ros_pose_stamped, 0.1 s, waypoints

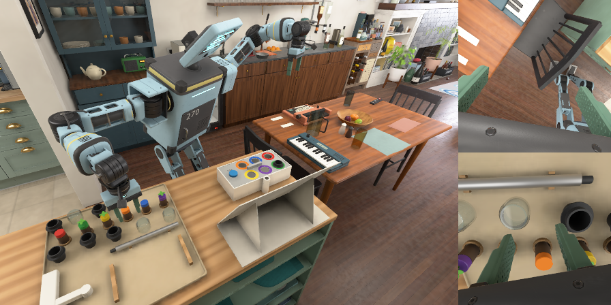R 306 -603 102, 1 0 -100, -24 -97 -1, 52. L 425 440 389, 0 0 -100, 0 -100 0, 110. Base. Camera 899 -831 756, -47 66 -58, 81 59 1
right_pose: {position: {x: 0.3063, y: -0.6028, z: 0.1024}, orientation: {x: -0.993, y: 0.119, z: -0.003, w: 0.002}}
right_gripper: {position: 0.0517}
left_pose: {position: {x: 0.4246, y: 0.4400, z: 0.3894}, orientation: {x: 1.000, y: 0.000, z: 0.000, w: 0.002}}
left_gripper: {position: 0.1100}
base: {forward: 0.0000, left: 0.0000, turn_left: 0.000}

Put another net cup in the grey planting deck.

right_pose: {position: {x: 0.2859, y: -0.6467, z: 0.1004}, orientation: {x: -0.996, y: 0.084, z: -0.001, w: 0.000}}
left_pose: {position: {x: 0.4249, y: 0.4403, z: 0.3892}, orientation: {x: 1.000, y: 0.000, z: 0.000, w: 0.000}}
base: {forward: 0.0001, left: 0.0002, turn_left: 0.000}
